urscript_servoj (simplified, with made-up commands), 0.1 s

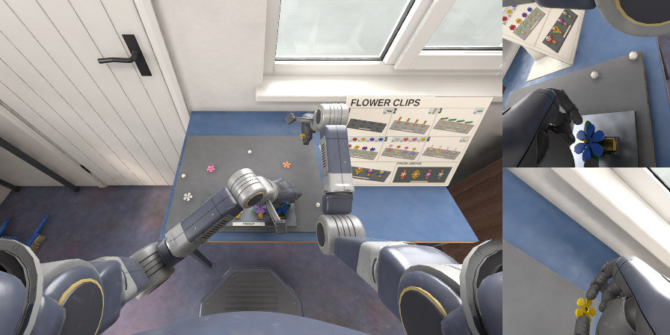R joints 1 35 0 76 -1 -74 2, 624 -202 59, 0 0 -100, 100 -4 0, 12, tips 18 28 107, 17 65 108, 6 45 66, -10 42 59, -21 41 53. L joints 8 19 -60 103 20 -75 -4, 351 -98 33, -1 0 -100, -49 87 0, 28, tips 15 -17 107, 16 -77 107, 7 -43 71, -10 -40 61, -21 -39 55. Torso joints 539. Base. Head 0 56. Camera 105 -1 628, 56 0 -83, 0 -100 0
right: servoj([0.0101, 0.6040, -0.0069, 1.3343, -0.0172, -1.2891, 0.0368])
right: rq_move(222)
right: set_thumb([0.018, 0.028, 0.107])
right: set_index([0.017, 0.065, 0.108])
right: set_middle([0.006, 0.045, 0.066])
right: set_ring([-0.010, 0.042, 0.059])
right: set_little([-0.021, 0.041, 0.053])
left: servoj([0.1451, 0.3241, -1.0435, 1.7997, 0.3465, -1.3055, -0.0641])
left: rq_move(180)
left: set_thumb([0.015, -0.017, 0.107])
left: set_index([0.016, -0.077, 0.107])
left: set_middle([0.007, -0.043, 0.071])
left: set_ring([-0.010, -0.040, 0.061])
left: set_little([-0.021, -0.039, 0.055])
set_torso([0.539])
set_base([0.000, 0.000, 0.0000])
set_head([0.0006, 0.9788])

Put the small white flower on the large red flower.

right: servoj([-0.0339, 0.4798, -0.0192, 1.5215, -0.0715, -1.3569, 0.1257])
right: rq_move(255)
right: set_thumb([0.017, 0.030, 0.105])
right: set_index([0.018, 0.060, 0.106])
right: set_ring([-0.010, 0.041, 0.059])
left: servoj([0.1323, 0.3538, -1.0302, 1.8306, 0.3643, -1.3506, -0.0423])
left: rq_move(181)
left: set_thumb([0.016, -0.019, 0.106])
left: set_index([0.016, -0.075, 0.108])
left: set_middle([0.007, -0.043, 0.074])
left: set_ring([-0.010, -0.040, 0.065])
left: set_little([-0.021, -0.039, 0.059])
set_head([0.0023, 0.9778])
